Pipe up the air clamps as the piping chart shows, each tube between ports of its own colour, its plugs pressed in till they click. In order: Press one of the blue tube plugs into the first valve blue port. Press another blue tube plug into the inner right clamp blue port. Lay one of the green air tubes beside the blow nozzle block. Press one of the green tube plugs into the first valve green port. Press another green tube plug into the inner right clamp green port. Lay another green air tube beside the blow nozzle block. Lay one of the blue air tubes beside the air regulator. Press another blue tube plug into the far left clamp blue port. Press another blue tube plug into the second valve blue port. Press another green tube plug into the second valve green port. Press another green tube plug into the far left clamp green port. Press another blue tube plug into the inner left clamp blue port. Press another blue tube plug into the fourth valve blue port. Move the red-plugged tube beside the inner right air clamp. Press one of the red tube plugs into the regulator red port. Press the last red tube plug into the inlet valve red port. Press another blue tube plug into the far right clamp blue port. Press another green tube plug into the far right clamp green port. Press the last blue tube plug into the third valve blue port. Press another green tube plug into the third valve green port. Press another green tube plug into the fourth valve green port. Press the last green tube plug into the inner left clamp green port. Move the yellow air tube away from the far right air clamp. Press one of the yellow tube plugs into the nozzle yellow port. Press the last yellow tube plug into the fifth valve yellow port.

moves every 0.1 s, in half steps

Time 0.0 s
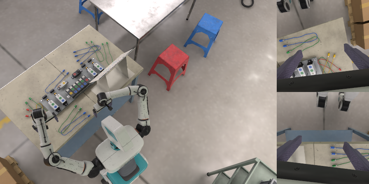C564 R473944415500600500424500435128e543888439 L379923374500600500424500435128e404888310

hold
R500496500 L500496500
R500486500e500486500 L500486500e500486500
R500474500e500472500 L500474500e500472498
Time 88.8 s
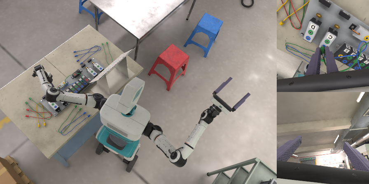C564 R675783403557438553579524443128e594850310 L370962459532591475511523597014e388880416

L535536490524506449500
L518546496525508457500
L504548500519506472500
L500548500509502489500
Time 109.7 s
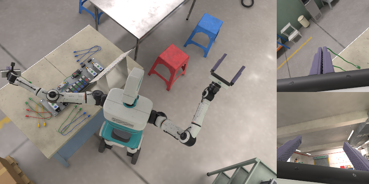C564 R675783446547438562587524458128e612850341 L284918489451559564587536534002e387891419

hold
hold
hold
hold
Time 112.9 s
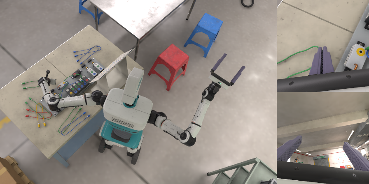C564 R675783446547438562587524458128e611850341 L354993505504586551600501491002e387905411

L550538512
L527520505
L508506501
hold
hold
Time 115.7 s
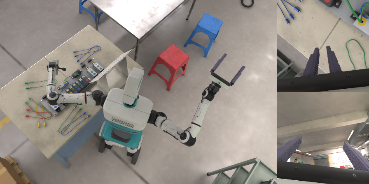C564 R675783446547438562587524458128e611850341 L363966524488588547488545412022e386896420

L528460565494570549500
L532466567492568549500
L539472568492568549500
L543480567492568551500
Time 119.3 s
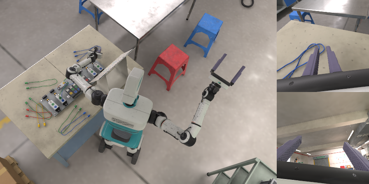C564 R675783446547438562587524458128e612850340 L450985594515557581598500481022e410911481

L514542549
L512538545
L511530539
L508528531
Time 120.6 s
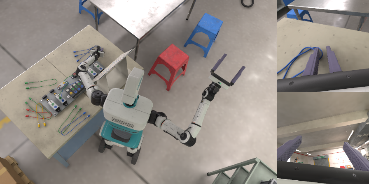C564 R675783446547438562587524458128e612850340 L453997607516557581598500481022e426920491

hold
hold
hold
hold
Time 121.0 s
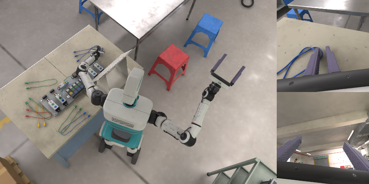C564 R675783446547438562587524458128e612850340 L453997607515557581598500481019e426919491

L500506500500500500496
hold
L500506500500500500496
hold
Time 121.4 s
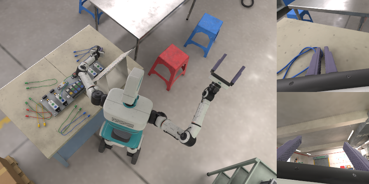C564 R675783446547438562587524458128e612850340 L453997607515557581598500481011e425920490

L500506500498500500497
hold
L502506500498500500497
hold
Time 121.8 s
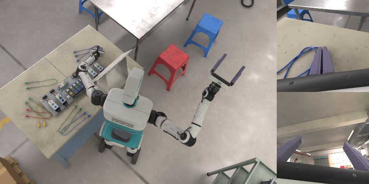C564 R675783446547438562587524458128e612850340 L453997607515557581598500482002e426919491

hold
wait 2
L496480497502496500506
L485432490506486499500
L472392485508480497500
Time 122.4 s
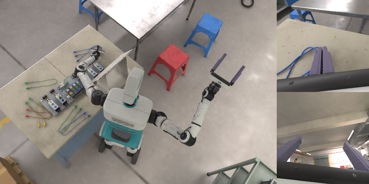C564 R675783447547438563587523458128e612850340 L452991606511556582599500487003e421918488

L470378484510478497500
L470382484510476497500
L468382484510474499500
L465380480510472499500
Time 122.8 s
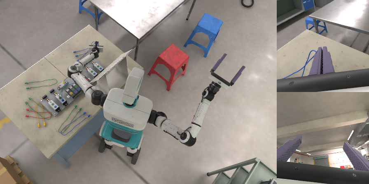C564 R675783446547438562587523458128e612850340 L445965602497550587600499504002e410909482

L463380478512472499500
L461382479512470499500
L459384479512468499500
Re500502500 L455386477512466501500e498472500
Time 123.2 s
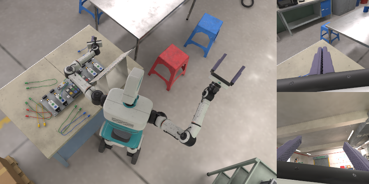C564 R675783446547438562587524458128e612850340 L436939597478542588596496526002e406903478

L450388474512464503500
L448392470512462503500
L444396469512462503500
L433404466510464503500
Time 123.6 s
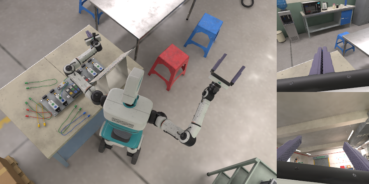C564 R675783446547438562587524458128e612850341 L425915590454534582586494551002e407898479

L422414459508466503500
L435438464506476503500
L468472482
L492494497500496502500
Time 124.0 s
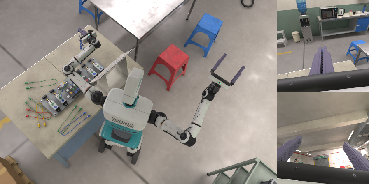C564 R675783446547438562587523458128e612850341 L413902583440530574576492564002e405896477

hold
L502502502500500500500
hold
hold
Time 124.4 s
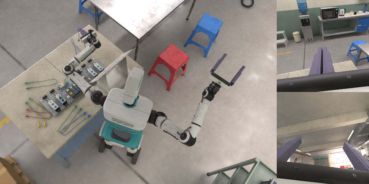C564 R675783446547438562587524458128e612850341 L413902584439529574576493565002e406896477

hold
hold
hold
hold
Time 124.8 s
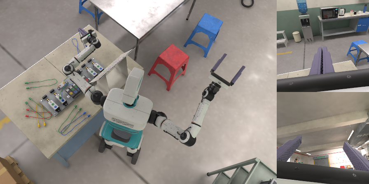C564 R675783446547438562587524458128e612850341 L413902584439530574576493565002e406896477

hold
hold
hold
hold
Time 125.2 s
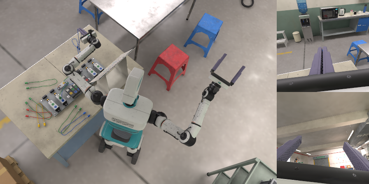C564 R675783446547438562587524458128e612850341 L413902584439530574576493565002e406896477

hold
hold
hold
hold
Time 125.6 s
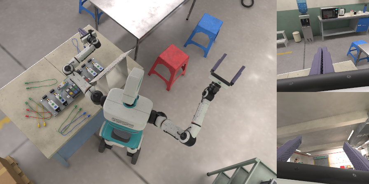C564 R675783446547438562587524458128e612850341 L413902584439530574576493565002e406896477

hold
hold
hold
hold
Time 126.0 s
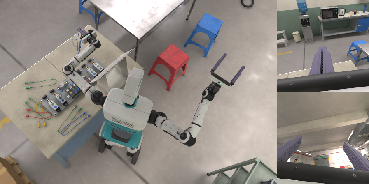C564 R675783446547438562587524458128e612850341 L413902584439530574576493565002e406896477

hold
hold
hold
hold
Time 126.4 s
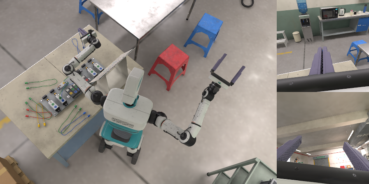C564 R675783446547438562587524458128e612850341 L413902584439530574576493565002e406896477

hold
hold
hold
hold
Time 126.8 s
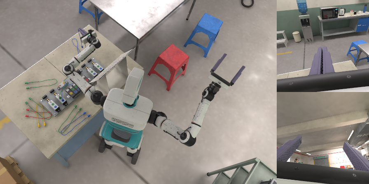C564 R675783446547438562587524458128e612850341 L413902584439530574576493565002e406896477

hold
hold
hold
hold
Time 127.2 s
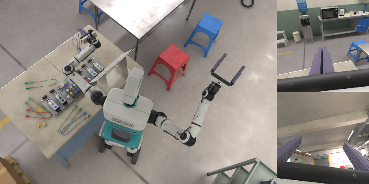C564 R675783446547438562587524458128e612850341 L413902584439530574576493565002e406896477

hold
hold
hold
hold
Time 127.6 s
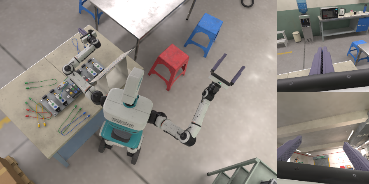C564 R675783446547438562587524458128e612850341 L413902584439530574576493565002e406896477

hold
hold
hold
hold
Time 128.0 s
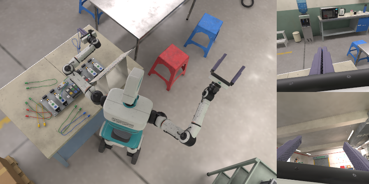C564 R675783446547438562587524458128e612850341 L413902584439530574576493565002e406896477

hold
hold
L455490475500494500500
L407482449500488500500
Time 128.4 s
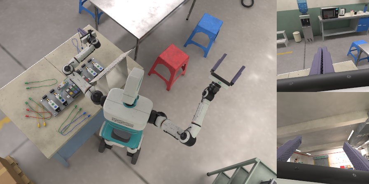C564 R675783446547438562587524458128e612850340 L409901582438529573574493566002e404896476

L386486437500488498500
L386496437496488499500
L388498439494486499500
L388500437494482499500
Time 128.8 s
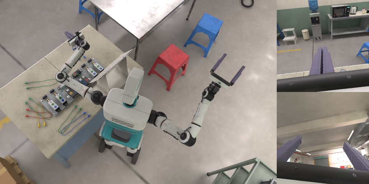C564 R675783446547438562587523458128e612850341 L384899568432532566568493573002e394899461

L385500435496482499500
L385500435494482497500
L387502435494480497500
L388502437494480499500
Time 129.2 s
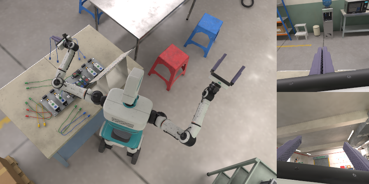C564 R675783446547438562587523458128e612850341 L359899554424536554557495582002e390901450

L388506437496482499500e487514461
Re498502502 L387508435496482499500e489518463
L387512433496482499500e494514465
L389518435498484498500e494512465
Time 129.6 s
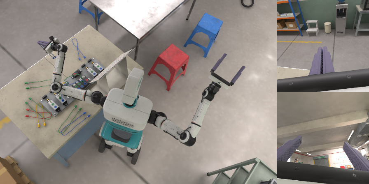C564 R675782446547438562587523458128e611850341 L334901540418539542545498589002e387903442

L393530437498486500500
L402544440498490500500
L430562452498496498500
L462574468497502494500
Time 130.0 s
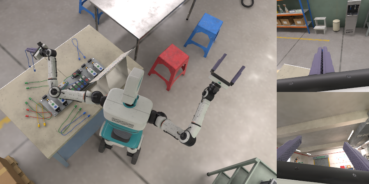C564 R675783446547438562587523458128e612850341 L314911527416541535538499592002e386906433

L488568483497506494500
L501556494499508494500e499512476
L506540499500506496500e500512486
L508526501498506496500
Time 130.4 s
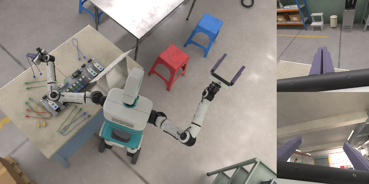C564 R675783446547438562587524458128e612850341 L312924525419544539542498591002e386908427

L508520501
L508518501500504498500
L508518503500504498500
L508520503498504496500
